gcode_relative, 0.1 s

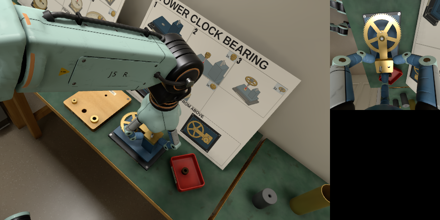R 553 43 78, 0 0 -100, 99 -16 0, 42, tips 0 -32 133, 24 14 132, -24 14 132. Base. Camera 361 -188 612, 39 44 -81, 88 -43 19

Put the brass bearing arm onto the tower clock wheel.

G91 G1 X0.0 Y-0.1 Z2.1 A0.0 B0.0 C0.0 S47.2
